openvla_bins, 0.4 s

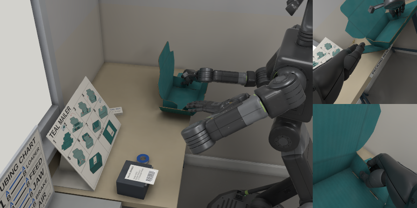R 153 -112 1950, -32 60 73, -21 -80 57, 0, tips 24 51 119, 23 62 127, 3 51 125, -12 48 121, -28 50 109. L 229 71 1574, -23 71 67, 73 58 -36, 30, tips 55 -104 74, 27 -144 97, 5 -153 102, -18 -145 97, -40 -121 88. Base. Camera 1901, 1 -81 -59

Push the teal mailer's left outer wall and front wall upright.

128 128 128 128 128 128 0 128 128 128 128 128 128 128 128 128 128 128 128 128 128 128 117 174 140 132 97 139 79 128 128 128 128 128 128 128 128 128 128 128 128 128 131 131 128 128 128
